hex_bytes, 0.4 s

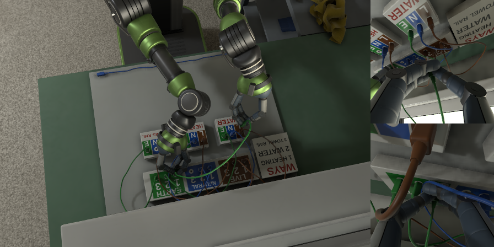R 2 932 123, 5 78 -62, 92 22 34, 0, tips 0 -4 141, 12 -5 141, -12 13 147. L 206 827 257, -7 79 -61, 90 -21 -38, 0, tips 0 9 145, 12 3 142, -12 -10 146. Base. Camera 992, 4 96 28, 100 -4 0

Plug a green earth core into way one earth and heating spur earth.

7F58187B7800800800DC880067D8A5800924869800918870800800800800800800FEE800800800800800800800800800800800800
